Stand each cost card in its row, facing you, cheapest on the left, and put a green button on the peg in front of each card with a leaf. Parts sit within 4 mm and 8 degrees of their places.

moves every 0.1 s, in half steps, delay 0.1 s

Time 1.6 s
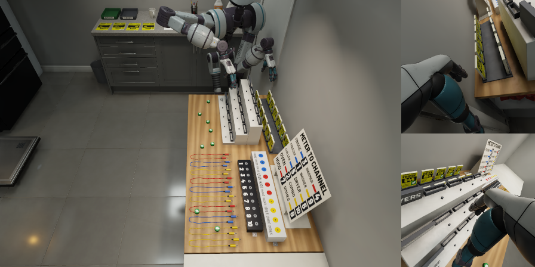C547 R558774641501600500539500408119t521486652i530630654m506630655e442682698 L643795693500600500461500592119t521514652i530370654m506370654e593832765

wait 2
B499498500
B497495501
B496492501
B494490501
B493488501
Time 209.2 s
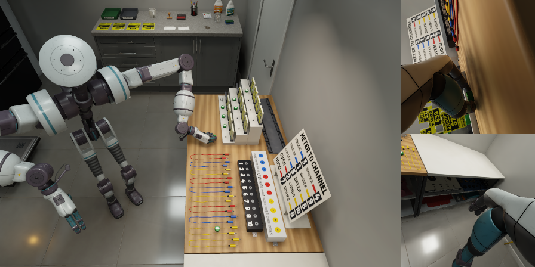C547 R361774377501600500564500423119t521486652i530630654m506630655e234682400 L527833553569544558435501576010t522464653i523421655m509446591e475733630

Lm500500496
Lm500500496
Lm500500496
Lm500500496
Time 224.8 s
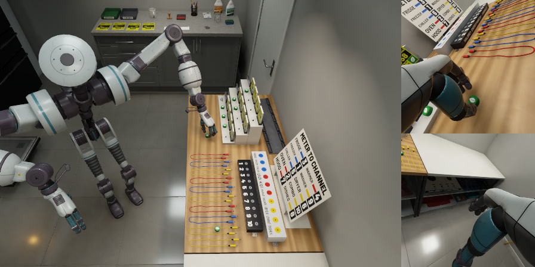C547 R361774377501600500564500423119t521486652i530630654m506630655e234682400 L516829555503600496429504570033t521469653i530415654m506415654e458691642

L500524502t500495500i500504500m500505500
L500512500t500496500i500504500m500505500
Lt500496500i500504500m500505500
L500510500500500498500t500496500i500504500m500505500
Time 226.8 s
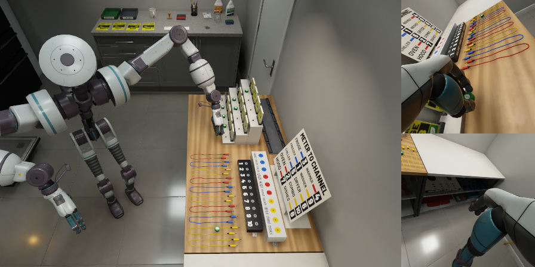C547 R361774377501600500564500423119t521486652i530630654m506630655e234682400 L537818553502600496472505596018t521462653i530423654m506423655e469685627

L557478491500540500500e531534477
L553480492500536500500
L543484493500528500500
L526490496500516500500
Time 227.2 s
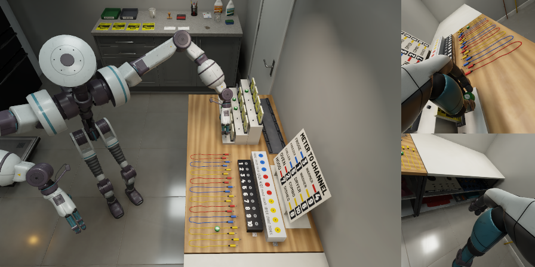C547 R361773377501600500564500423119t521486652i530630654m506630655e234682400 L548814551501600495497505600018t521462653i530423654m506423655e474692623

L510496498
hold
Lt501490497i499506498m500504498
hold
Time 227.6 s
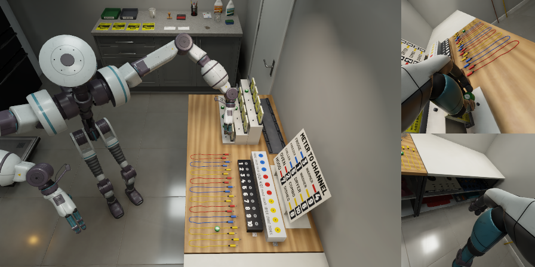C547 R361773377501600500564499423119t521486652i530630654m506630655e234682400 L549814551501600495499505600019t521462653i530423654m506423655e475693623

L500510500
L498528502498500500500
L499542504496500501500
L499546504
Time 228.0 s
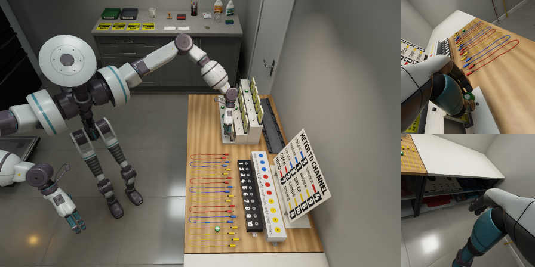C547 R361774377501600500564500423119t521486652i530630654m506630655e234682400 L549818551500600494499506600019t521462653i530422654m506423654e475697624

L500538502
L500528500
L500518498
L500514498
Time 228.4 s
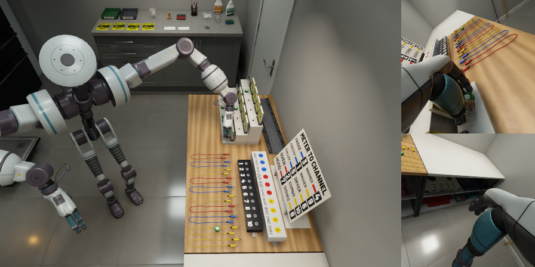C547 R361773377501600500564500423119t521486652i530630654m506630655e234682400 L549824551500600493499507600019t521462653i530422654m506423654e476703624

L498512500
hold
hold
L500500500
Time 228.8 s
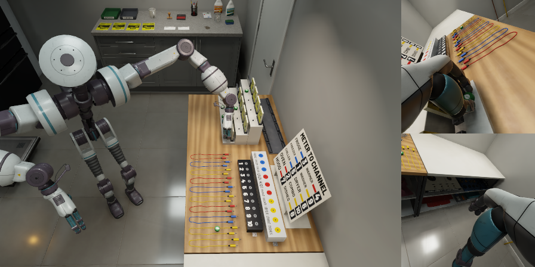C547 R361773377501600500564500423119t521486652i530630654m506630655e234682400 L549826551500600493499507600019t521462653i530422654m506423654e477704624

hold
Lt500492498i500505499m500503499
L500502500t500497500i500502500m500501500
Lt500501500i500499500m500499500
hold
